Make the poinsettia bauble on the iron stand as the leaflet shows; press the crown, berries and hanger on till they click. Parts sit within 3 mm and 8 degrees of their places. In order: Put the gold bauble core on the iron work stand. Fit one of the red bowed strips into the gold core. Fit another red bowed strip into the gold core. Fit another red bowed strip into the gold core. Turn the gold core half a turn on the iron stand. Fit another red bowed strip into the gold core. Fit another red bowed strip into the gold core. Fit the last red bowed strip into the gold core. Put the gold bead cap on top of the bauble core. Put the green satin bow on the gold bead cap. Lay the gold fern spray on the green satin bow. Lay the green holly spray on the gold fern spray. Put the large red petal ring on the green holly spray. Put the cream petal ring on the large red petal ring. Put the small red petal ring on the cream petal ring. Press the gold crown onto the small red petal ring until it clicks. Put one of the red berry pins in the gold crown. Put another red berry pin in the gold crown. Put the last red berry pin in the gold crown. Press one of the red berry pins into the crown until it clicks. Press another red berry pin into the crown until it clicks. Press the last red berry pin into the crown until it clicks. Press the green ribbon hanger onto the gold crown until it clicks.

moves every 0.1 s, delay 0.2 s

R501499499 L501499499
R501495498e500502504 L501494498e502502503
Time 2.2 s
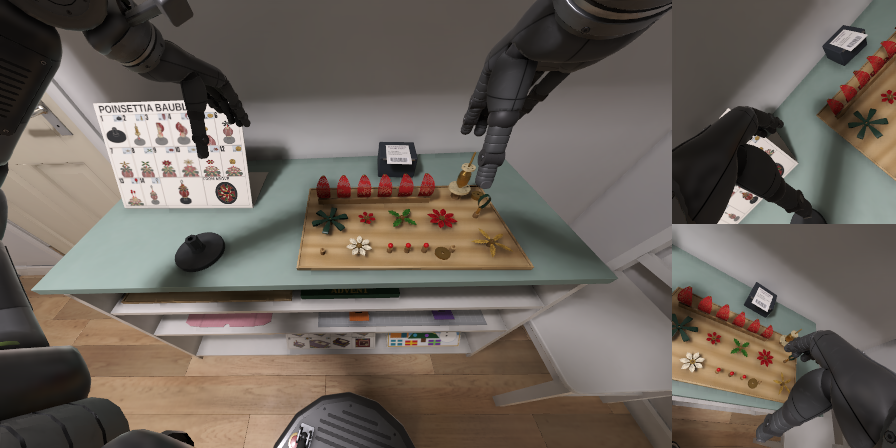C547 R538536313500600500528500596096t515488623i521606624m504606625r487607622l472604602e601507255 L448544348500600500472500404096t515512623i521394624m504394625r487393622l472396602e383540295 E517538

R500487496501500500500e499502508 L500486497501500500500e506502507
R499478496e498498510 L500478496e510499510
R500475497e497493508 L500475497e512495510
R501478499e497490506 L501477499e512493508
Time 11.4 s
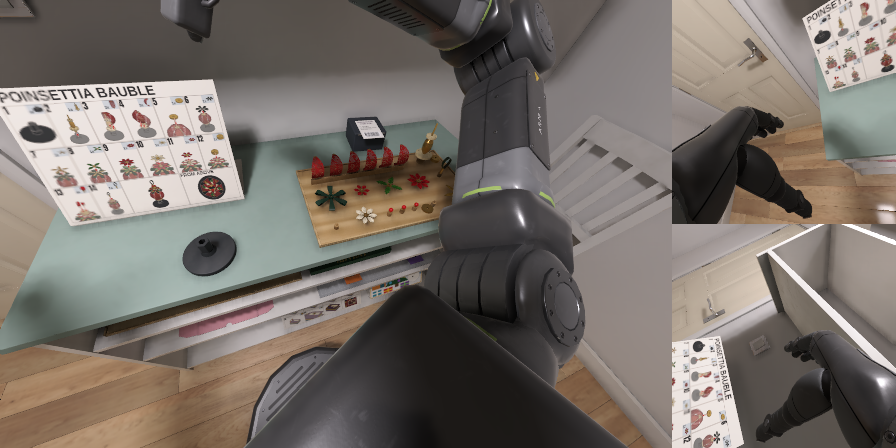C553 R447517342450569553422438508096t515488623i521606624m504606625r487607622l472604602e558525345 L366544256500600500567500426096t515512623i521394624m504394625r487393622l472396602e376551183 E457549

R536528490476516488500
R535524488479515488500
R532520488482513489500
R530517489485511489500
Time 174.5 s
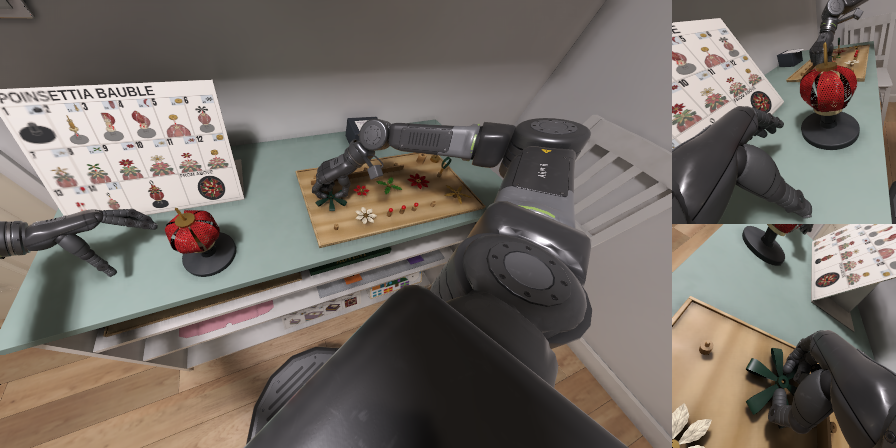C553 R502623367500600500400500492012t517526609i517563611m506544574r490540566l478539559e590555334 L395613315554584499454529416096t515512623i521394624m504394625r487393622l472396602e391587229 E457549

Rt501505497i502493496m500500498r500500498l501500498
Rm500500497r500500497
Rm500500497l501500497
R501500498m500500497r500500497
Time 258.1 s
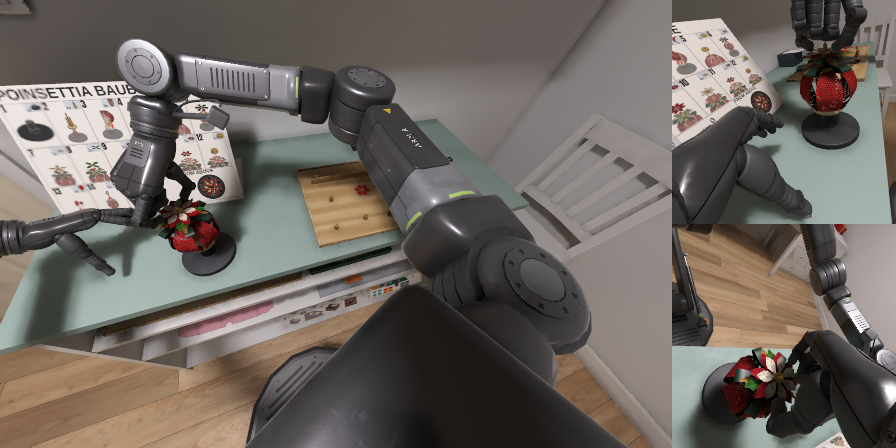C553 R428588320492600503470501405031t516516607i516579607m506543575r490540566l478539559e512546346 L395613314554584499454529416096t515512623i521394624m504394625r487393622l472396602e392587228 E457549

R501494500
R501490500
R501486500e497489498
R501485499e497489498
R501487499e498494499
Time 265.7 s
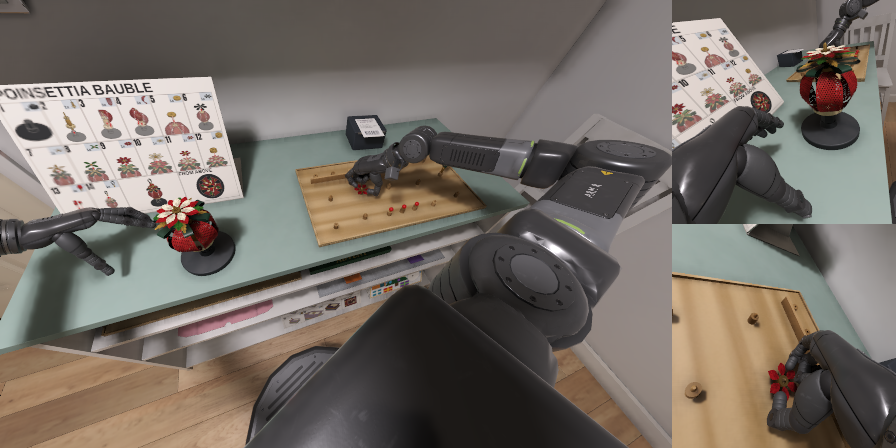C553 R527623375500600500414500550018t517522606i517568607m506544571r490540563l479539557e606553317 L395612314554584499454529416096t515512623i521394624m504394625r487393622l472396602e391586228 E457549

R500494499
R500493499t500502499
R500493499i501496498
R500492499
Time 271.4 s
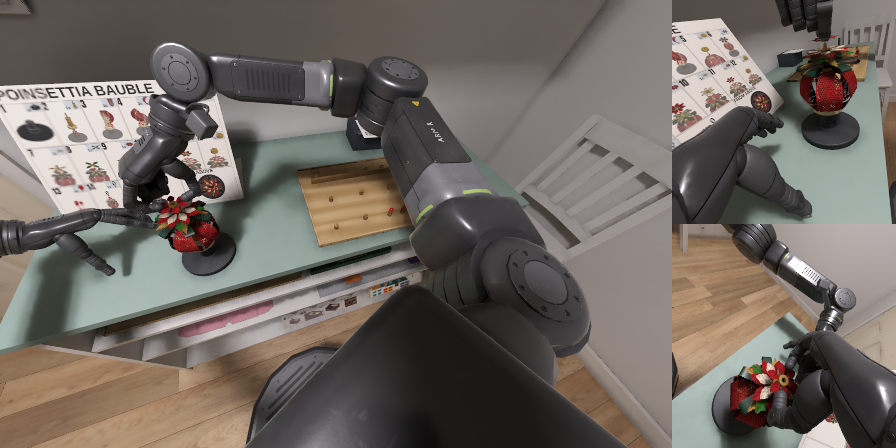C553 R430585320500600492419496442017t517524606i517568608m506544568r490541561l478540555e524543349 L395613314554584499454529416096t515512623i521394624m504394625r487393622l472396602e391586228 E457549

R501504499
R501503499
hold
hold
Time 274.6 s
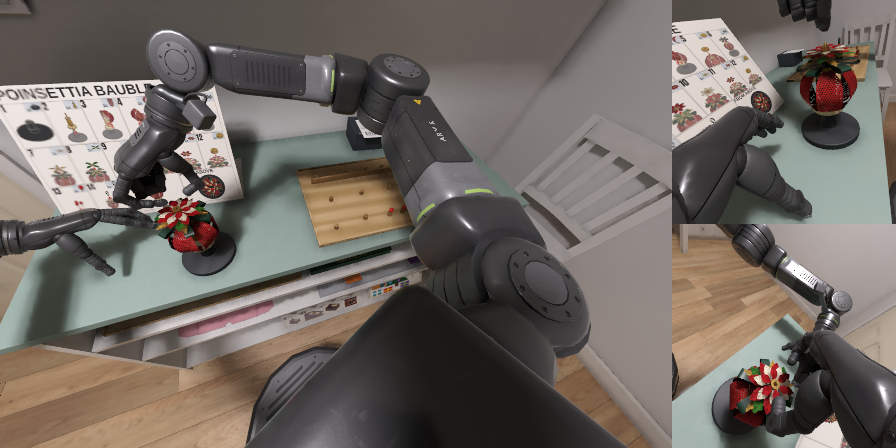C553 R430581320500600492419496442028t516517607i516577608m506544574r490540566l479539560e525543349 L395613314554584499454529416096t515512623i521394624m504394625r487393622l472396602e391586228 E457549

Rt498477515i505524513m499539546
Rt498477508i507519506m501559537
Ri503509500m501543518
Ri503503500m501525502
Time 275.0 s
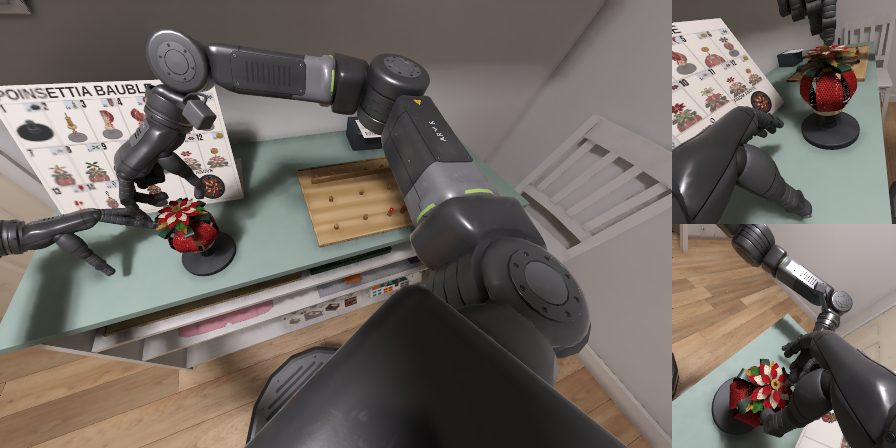C553 R430581320500600492419496442069t517499624i519600625m505566617r490540566l479539560e525543349 L395613314554584499454529416096t515512623i521394624m504394625r487393622l472396602e391586228 E457549

Rt500497499m500511499
hold
hold
hold
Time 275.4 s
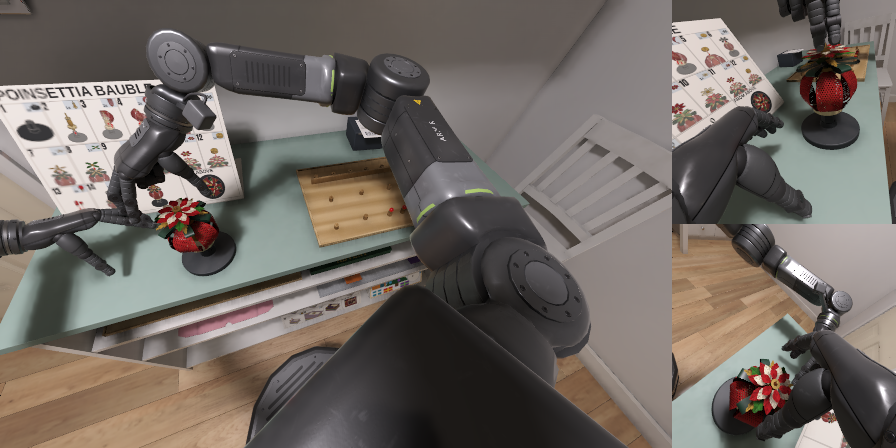C553 R430581320500600492419496442096t515489623i523606624m506604625r490540566l479539560e525543349 L395613314554584499454529416096t515512623i521394624m504394625r487393622l472396602e391586228 E457549

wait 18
R501498499t500502501i500498501m500499500
R501495500500502500500t500512502i500491501m500494500
R503491501500504500500t500517501i500486501m500488500
R511486506501508500500i500488500m500488500
R521482511501512500500t500510500i500490500m500488500e527487502
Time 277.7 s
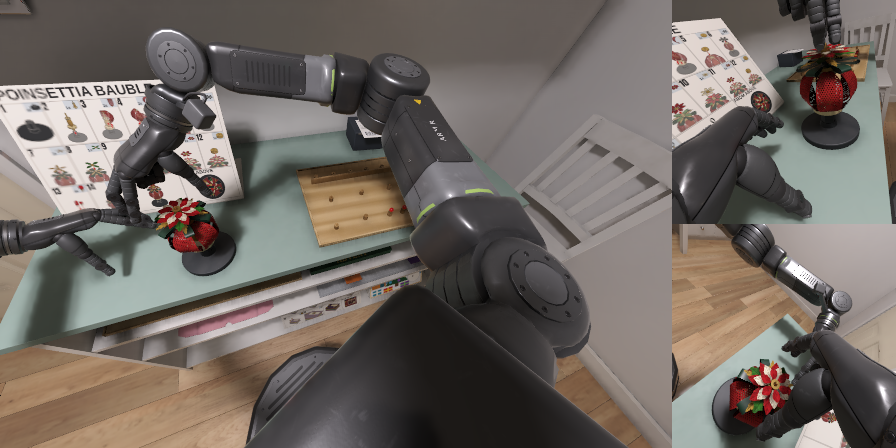C553 R430581320500600492418496442096t515491624i523602625m506604625r490540566l479539560e525542349 L395613314554584499454529416096t515512623i521394624m504394625r487393622l472396602e391586228 E457549

R533483518501515500500t500511500i500489500m500488500e540487502
R542486524501516500500t500507500i500489500m500488500e550493501
R547491528501515500500t500505500i500496500m500490500e552500499
R547494528500514500500t500503500i500496500m500495500e552503496
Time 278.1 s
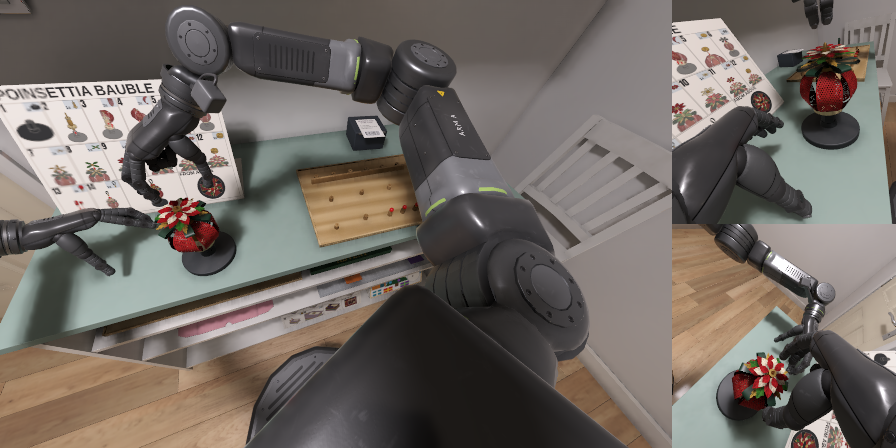C553 R438575325499600493410496456064t515508624i523586626m506588625r490540566l479539560e536538350 L395613314554584499454529416096t515512623i521394624m504394625r487393622l472396602e392587228 E457549

R547498528500514499500t500503500m500497500e551504493
R547499528500514499500t500503500r500500499l500500499e549506490
R547500528501513499500t500501500r501500500l500501500e546509488
R547501528501512499500t500502500i500498500m500498500r501500500l500500499e544510485
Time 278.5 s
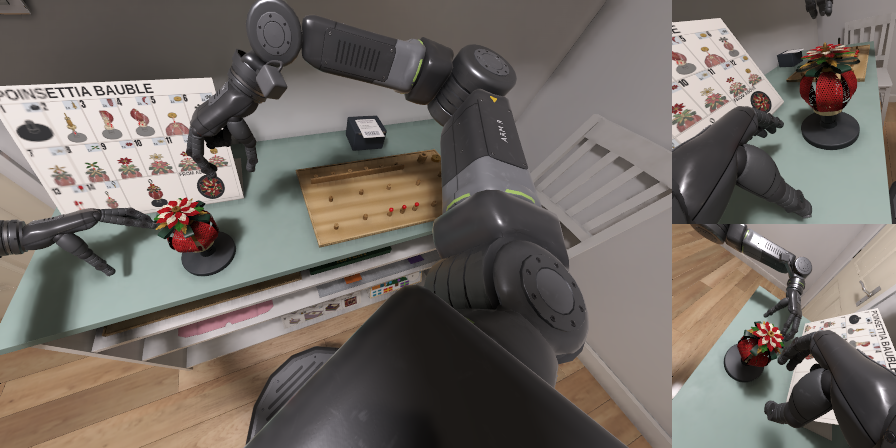C553 R457572337497600494403496476050t515514624i523579626m506579625r490540566l479539560e558538348 L395613314554584499454529416096t515512623i521394624m504394625r487393622l472396602e391587228 E457549

R546502527501512499500t500501500i500499500m501500500r500500501l500500501
R547503527501512499500
R547504527501512499500i500501500
R546505527500512500500
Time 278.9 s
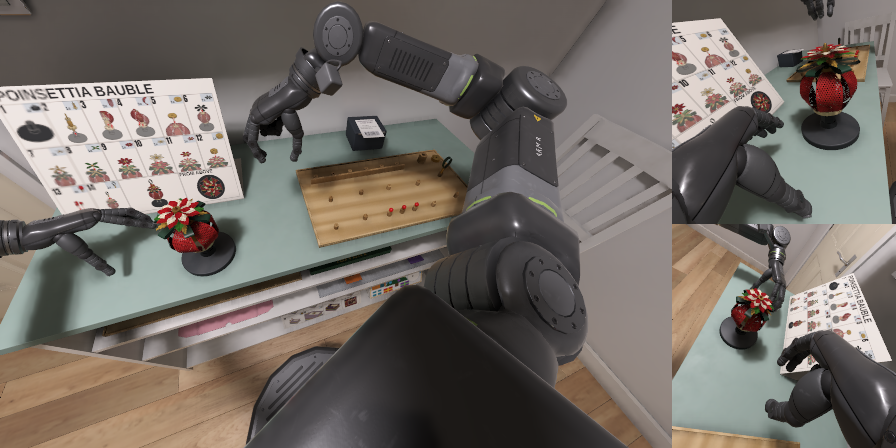C553 R476573349497600496400497494046t515516624i523577626m506577625r491540566l479539559e576543342 L395613314554584499454529416096t515512623i521394624m504394625r487393622l472396602e391586228 E457549

R546505527500512499500
R546506528501512499500
R546506528501511499500
R546507527501511499500
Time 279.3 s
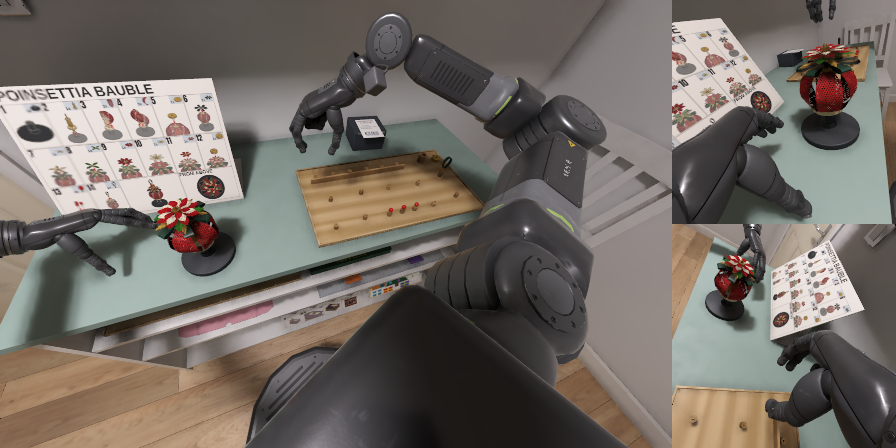C553 R494576359496600496401497510047t515516624i523578626m507578625r490540566l478539560e591548333 L395613314554584499454529416096t515512623i521394624m504394625r487393622l472396602e391586228 E457549

R546507527500512499500
R546507527500512499500
R546508527501512499500e515508484
R546509527501512499500e512508486
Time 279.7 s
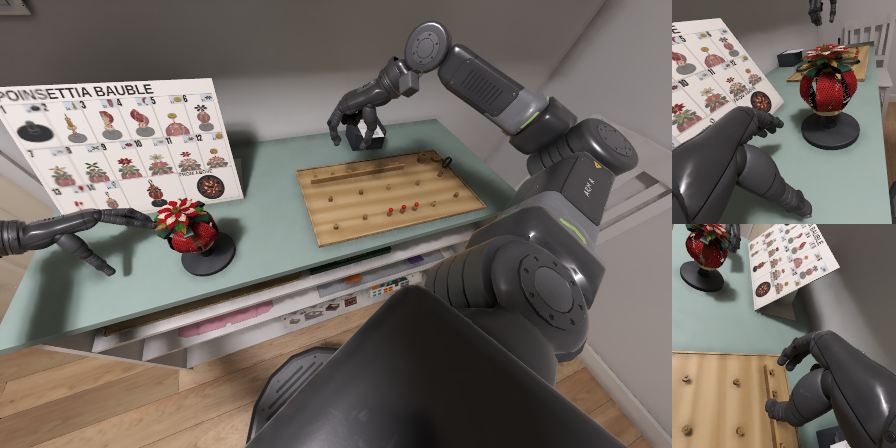C553 R515579373497600498404498528047t515516624i523578626m507578625r490540566l478539560e600552325 L395613314554584499454529416096t515512623i521394624m504394625r487393622l472396602e391586228 E457549

R545509527501512499500e510507488
R545509527501512499500e508504490
R546510527500512499500e507503492
R546511527500512500500e505502494
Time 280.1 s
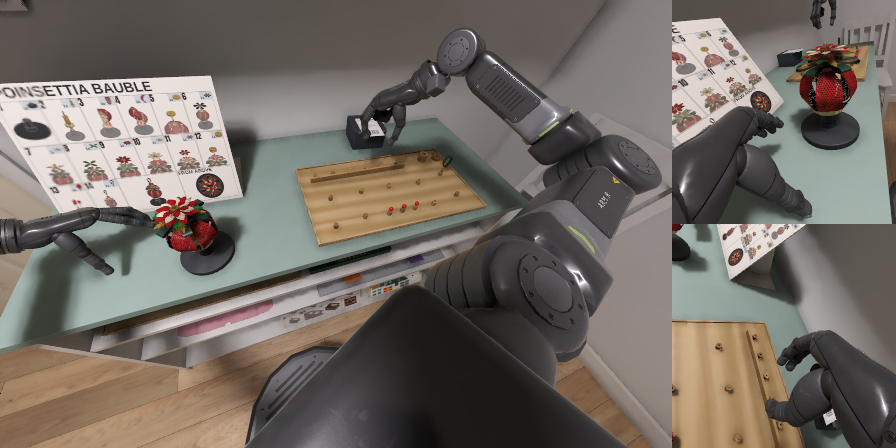C553 R535582384497600499410498544047t515516624i523578626m507578625r490540566l478539560e605554318 L395612314553585499453529416096t515512623i521394624m504394625r487393622l472396602e391586228 E457549

R545512527501512499500e504502496
R545512527501512499500e502501498
R545513526501512499500e500500501
R545514526501512499500e499499503
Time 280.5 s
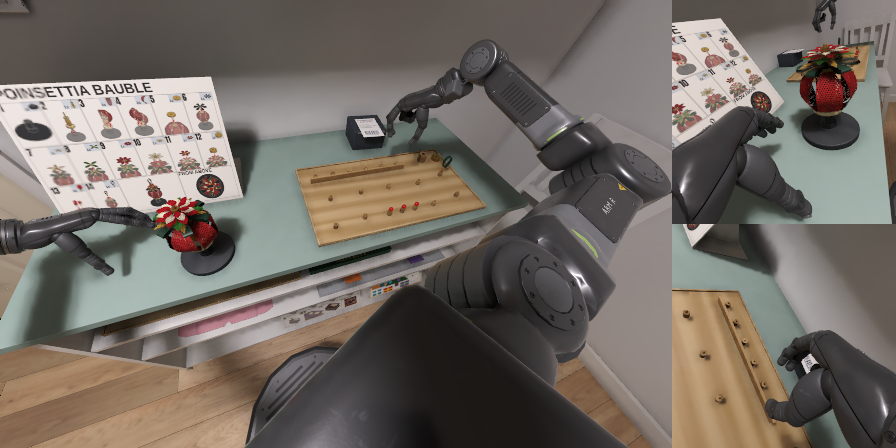C553 R553588396498600499419499559047t515516624i523578626m507578625r490540566l478539560e607555316 L395612314553584499454529416096t515512623i521394624m504394625r487393622l472396602e391586228 E457549

R544515526501513499500e497498506
R544516526500514499500e494497509
R543518526500514499500e491497512
R542520525501514499500
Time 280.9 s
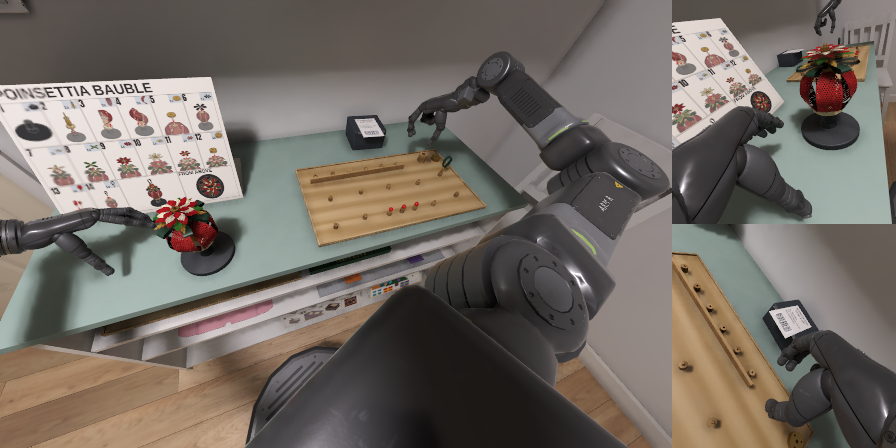C553 R570594406498600500429499571047t515516624i523578626m507578625r490540566l478539560e606555317 L395612314554584499454529416096t515512623i521394624m504394625r487393622l472396602e391586228 E457549

R541523525501515498500
R538526523501516498500
R528527517501516499500
R518526510501514499500
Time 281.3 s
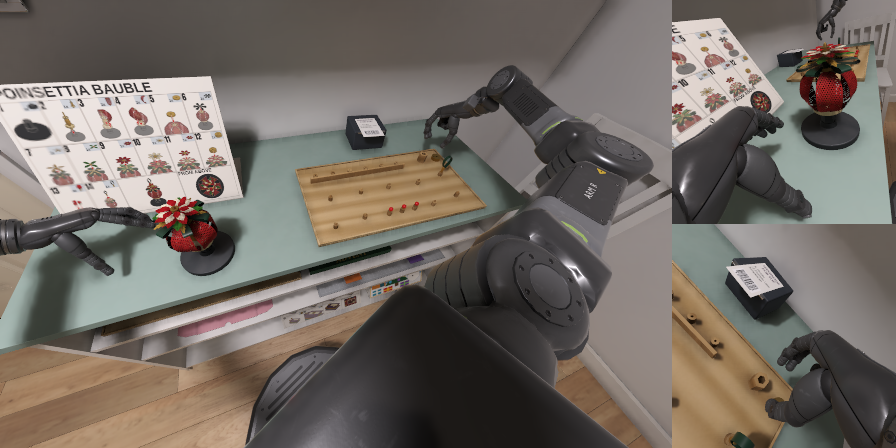C553 R588602417499600500445500583047t515516624i523578626m507578625r490540566l478539560e602553322 L395612314554584499454529416096t515512623i521394624m504394625r487393622l472396602e391586228 E457549

R508520504500509499500
R502514501
R499506499
R499502498
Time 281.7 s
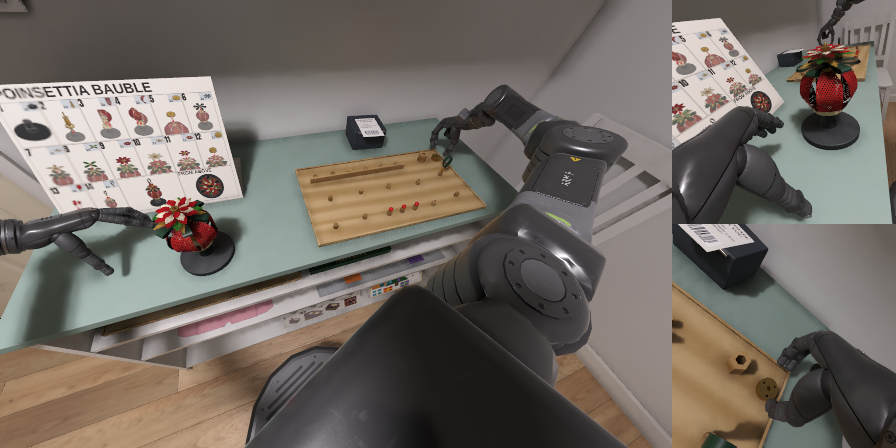C553 R599614424500600499464501593047t515516624i523578626m507578625r490540566l478539560e597553327 L395612314553585499453529416096t515512623i521394624m504394625r487393622l472396602e390586228 E457549

hold
hold
hold
hold
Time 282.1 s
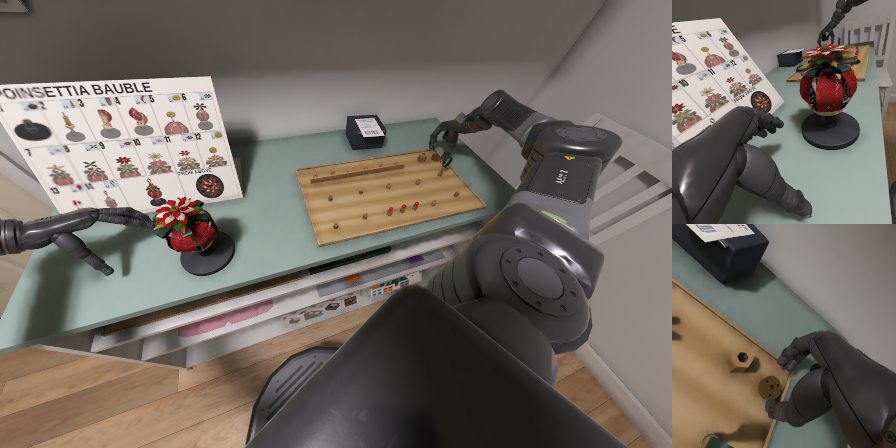C553 R599617424500600499465501594047t515516624i523578626m507578625r490540566l478539560e597554327 L395612314554584499454529416096t515512623i521394624m504394625r487393622l472396602e391586228 E457549

R499497498
R498496498
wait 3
R501502497
R501506497
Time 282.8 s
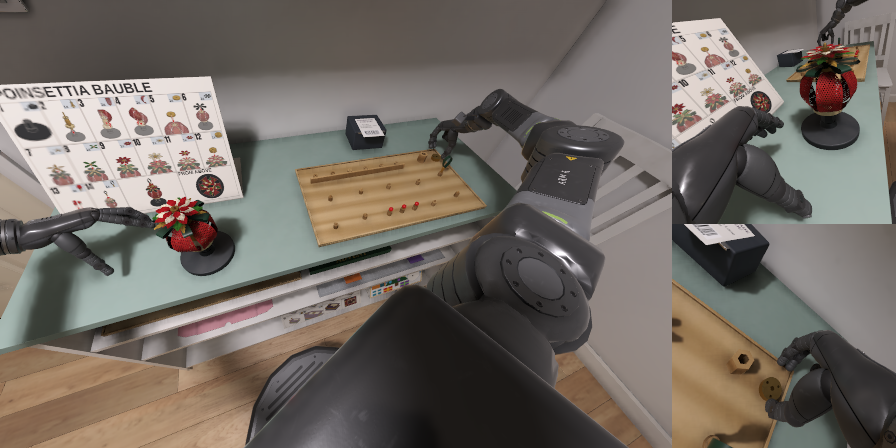C553 R599616424500600499465501594047t515516624i523578626m507578625r490540566l478539560e597554327 L395612314554584499454529416096t515512623i521394624m504394625r487393622l472396602e391586228 E457549

R501509497
R501509497
R501508497
R500506498
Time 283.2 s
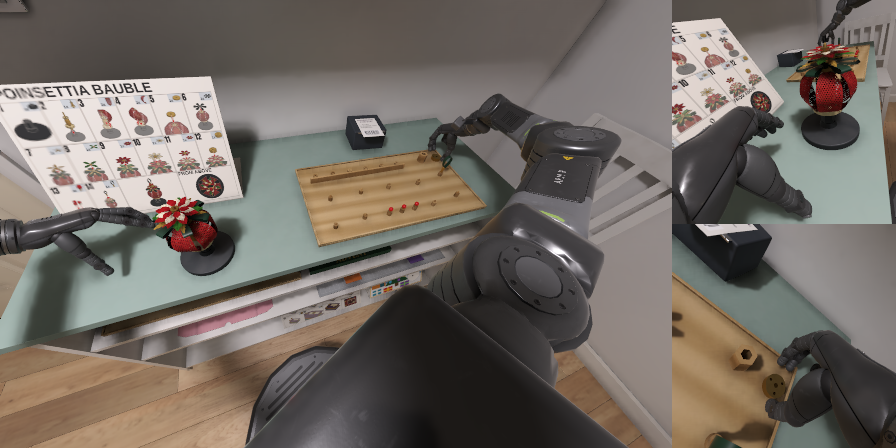C553 R599619423500600499465501594047t515516624i523578626m507578625r490540566l478539560e597554327 L395612314554584499454529416096t515512623i521394624m504394625r487393622l472396602e391586228 E457549

hold
hold
hold
Ri501500500
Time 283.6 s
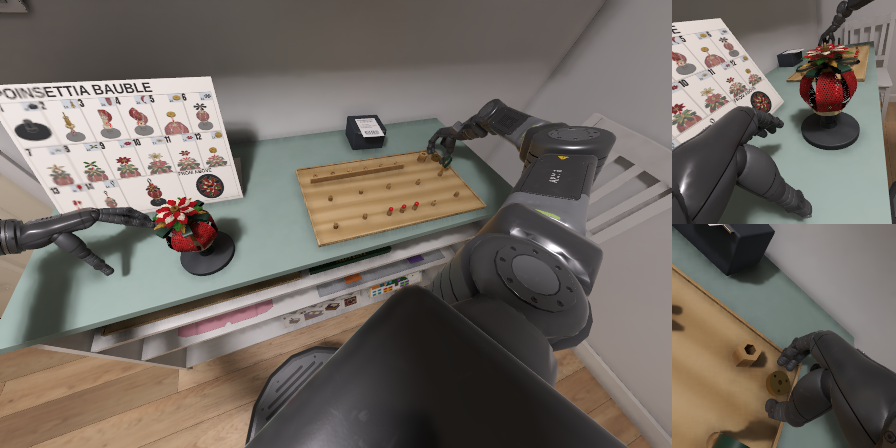C553 R599622423500600500465500594046t515516624i524578625m507578625r490540566l478539560e597554328 L395612314554584499454529416096t515512623i521394624m504394625r487393622l472396602e391586228 E457549

hold
R499500498
hold
R499500498500500500500m499500500
Rt500499500
hold
Rt500499500
Rt500502500i500497500m500497500
Rt500505500i500495500m500495500
hold
Rt500505500i500495500m500495500
Rt500505500i500494500m500495500
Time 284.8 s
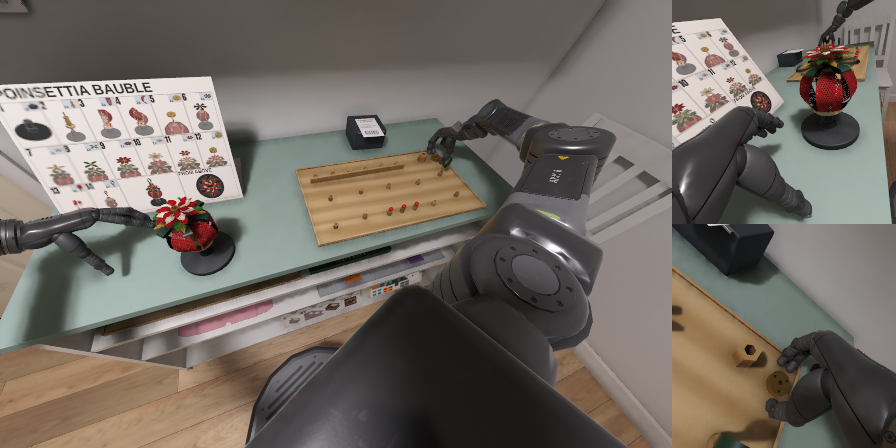C553 R599622423500600500465500594045t515517624i524577626m506575625r490540566l478539560e597554328 L395612314554584499454529416096t515512623i521394624m504394625r487393622l472396602e391586228 E457549

hold
Rt500505500i500493500m500495500
Rt500505500i500493499m500495500
Rt500505500i500492499
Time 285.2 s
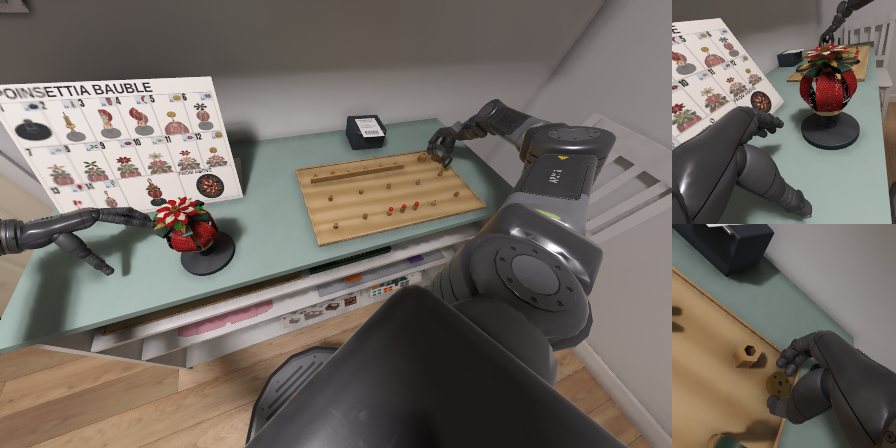C553 R599622424500600500465500594036t515521625i524575626m506569625r490540566l478539560e597554328 L395612314554584499454529416096t515512623i521394624m504394625r487393622l472396602e391586228 E457549

Rt500501500i500492499m501500500
Rt500499500i500495500
Ri500496500
Rt501509498i499498499m500495498r500500499l501500499
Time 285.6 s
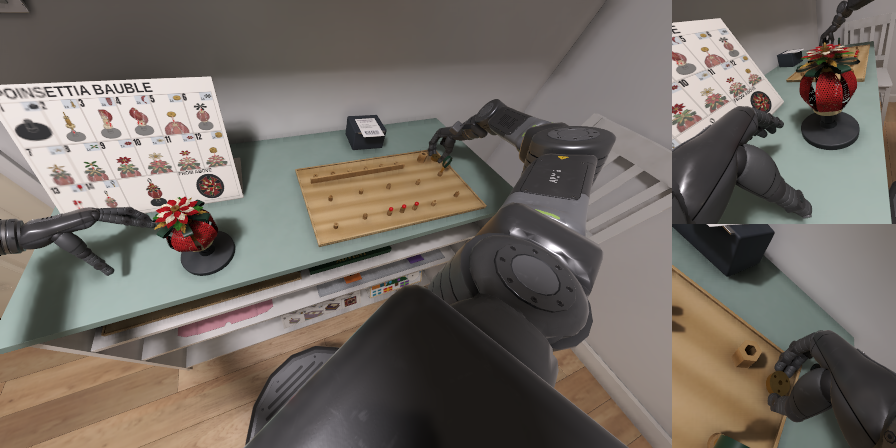C553 R599622424500600500465500594028t515524625i524567625m506567626r490540566l478539560e597554328 L395612314554584499454529416096t515512623i521394624m504394625r487393622l472396602e391586228 E457549

Rt502517496i499495498m499492497r500500497l501500497
Rt502524493i499492497m499489496
Rr500500497l501500497
R499498499i499492498r500500497l501500497
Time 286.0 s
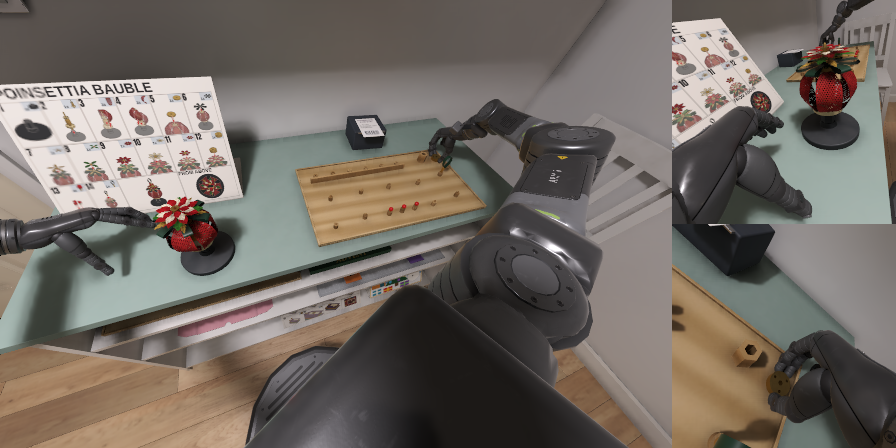C553 R599622423500600500465501594026t515525624i524565625m506566625r490540565l479539558e597554328 L395612314554584499454529416096t515512623i521394624m504394625r487393622l472396602e391586228 E457549

R499497499m500491497r500500497
R499496499r500500497l500500498
R500494498i498491497r500500497l500500498
R500493498
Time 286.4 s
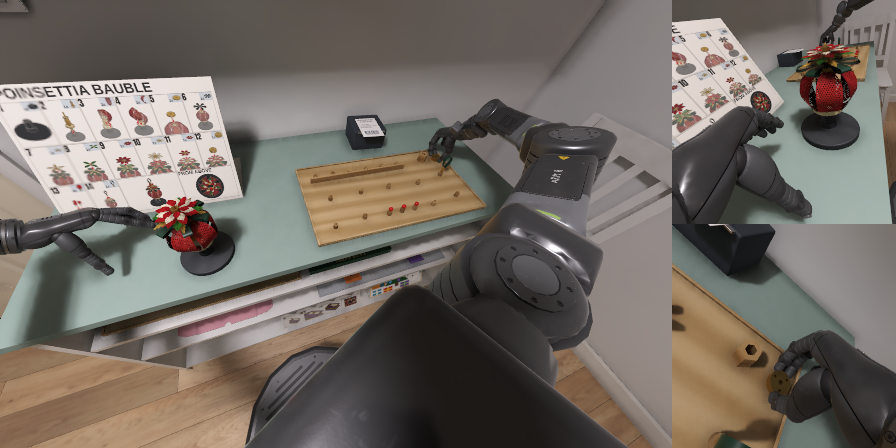C553 R599622423500600499465501594025t515526624i524566625m506566625r490540561l479539555e597554328 L395612314554584499453529416096t515512623i521394624m504394625r487393622l472396602e391586228 E457549

R500492498m500490496r500501498l500501498
R499491499
R500490499
R500490498r499501499l500501499
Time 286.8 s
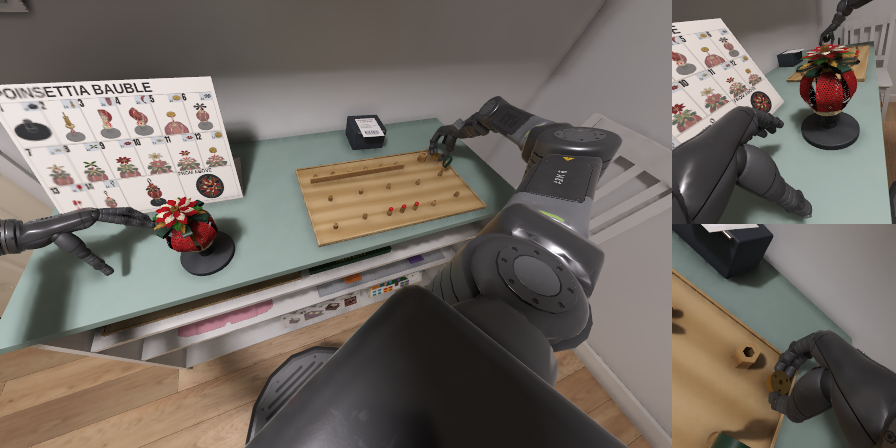C553 R599620423500600500465500594025t515526624i524566625m506566625r491540558l479540553e597554327 L395612314554584499453529416096t515512623i521394624m504394625r487393622l472396602e391586228 E457549

R500491498
R499492498
R499494499r500501499l500501499
hold
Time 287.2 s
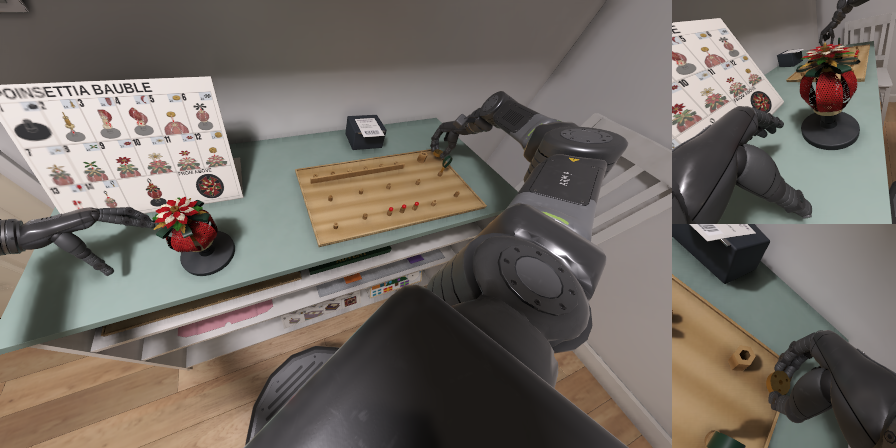C553 R599617423500600500465500594025t515526624i524566625m506566625r490541557l478541552e598554326 L395612314554584499454529416096t515512623i521394624m504394625r487393622l472396602e391586228 E457549

hold
Rt501521494r500502499
R499498497
R495497495
R490494492
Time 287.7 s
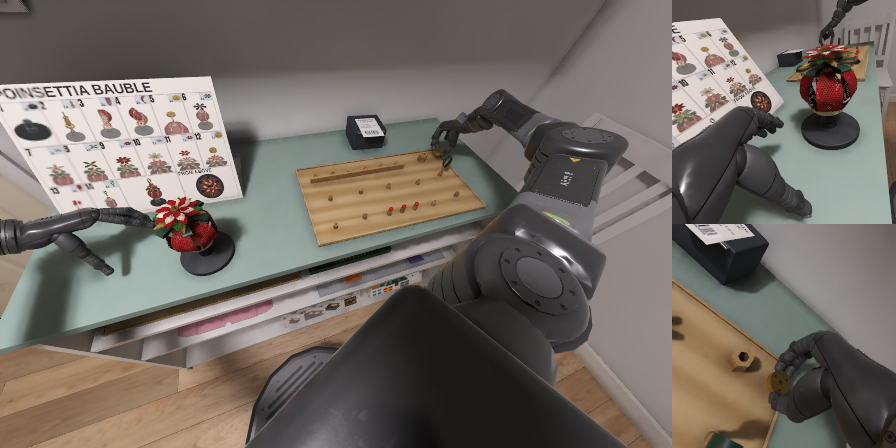C553 R599616423500600500465500594025t515526624i524566625m506566625r490542556l478542551e598554326 L395612314554584499454529416096t515512623i521394624m504394625r487393622l472396602e391586228 E457549

R480491487
R472488481
R462485475501499500500
R457483472
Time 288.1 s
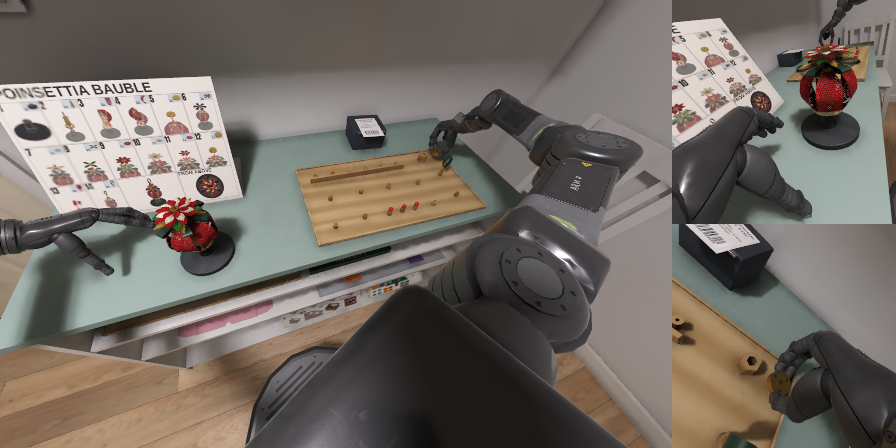C553 R596615421500600500465500594025t515526624i524565625m506566625r490543556l478542551e602553322 L395612314554584499453529416096t515512623i521394624m504394625r487393622l472396602e391586228 E457549

R454483471
R453484470
R453485470e506502491
R454485470500499500500
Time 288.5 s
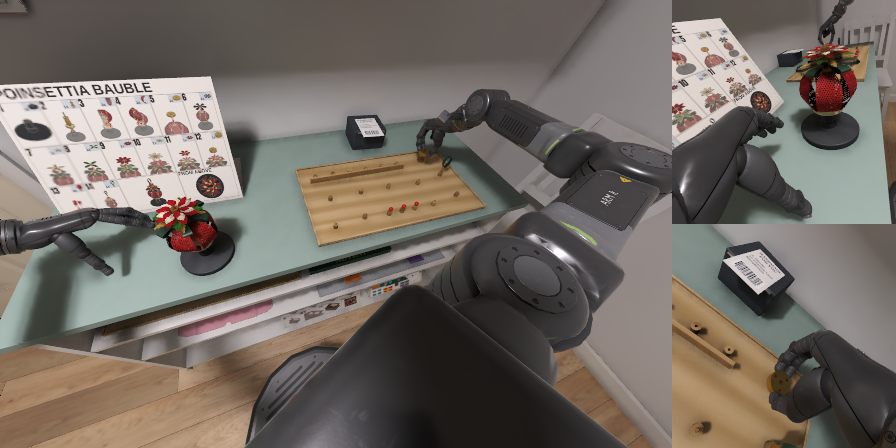C553 R578609410501600501464499593025t515526624i524565625m506566625r490543556l478542551e609552313 L395612314554584499454529416096t515512623i521394624m504394625r487393622l472396602e391586228 E457549

R454484471
R454485471
R453485471
R453486470
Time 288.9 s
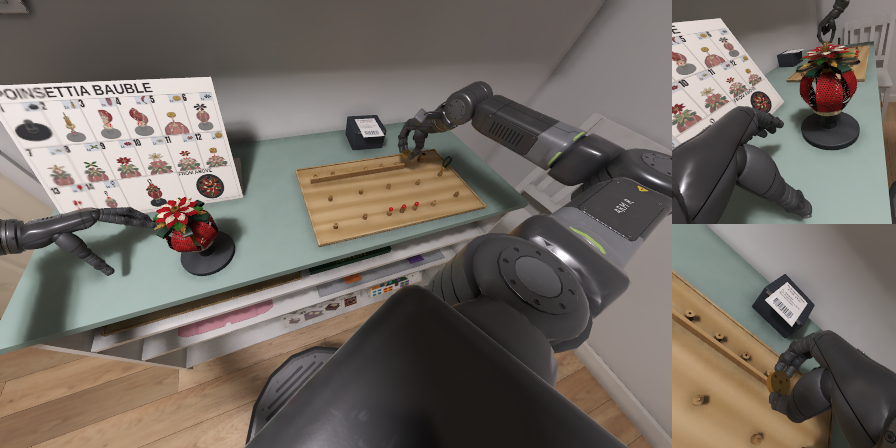C553 R562604400501600502463499593025t515526624i524565625m506566625r490543556l478542551e611552310 L395612314554584499453529416096t515512623i521394624m504394625r487393622l472396602e391586228 E457549

R454486471
R454486471500499500500
R453486471
R454486470t503521494m499489496
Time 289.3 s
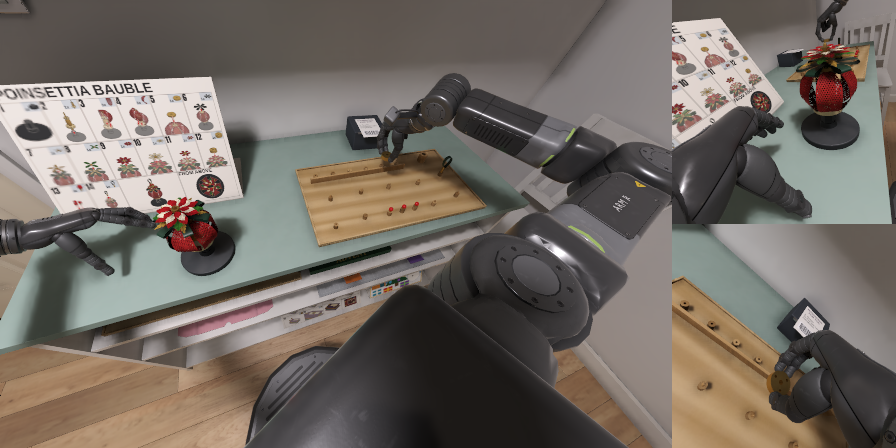C553 R540597387501600502463499593025t515526624i524565625m506566625r490543556l478542551e609551313 L395612314554584499453529416096t515512623i521394624m504394625r487393622l472396602e391586228 E457549

R454486470
R453487470500499500500
R454487471
R453487471500499500500
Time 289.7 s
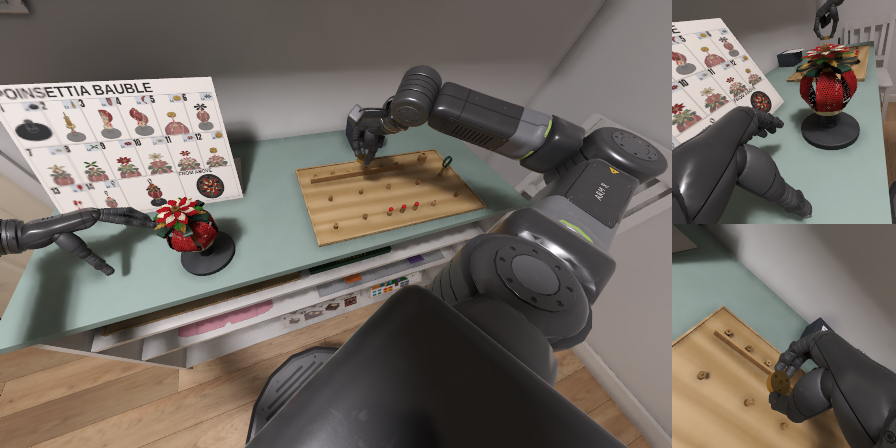C553 R523593377501600502463499593025t515526624i524565625m506566625r490543556l478542551e603551322 L395612314554584499453529416096t515512623i521394624m504394625r487393622l472396602e391586228 E457549

R453487470e463496533
R454488470500499500500e457493531
R454487470
R454488470
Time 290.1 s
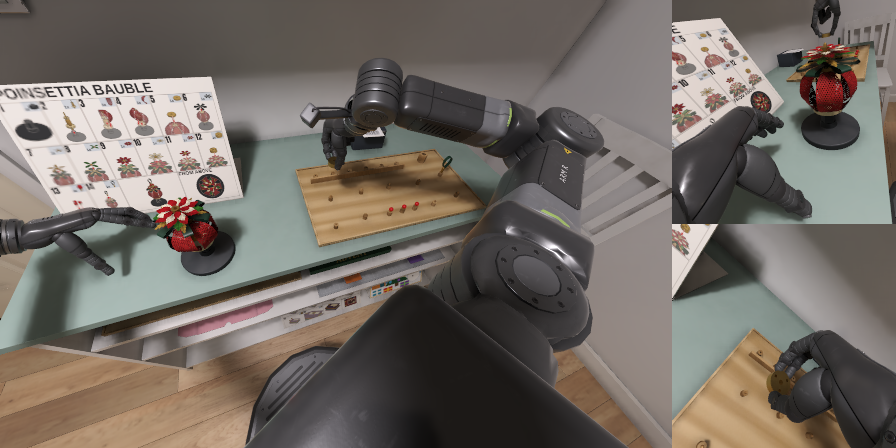C553 R501587364501600502462499592024t516526624i524566625m505566625r490543556l478542551e589551335 L395612314553584499453529416096t515512623i521394624m504394625r487393622l472396602e391586228 E457549

R453488470500499500500
R454489470t501520494
R453489470e440488515
R453489470e440486510
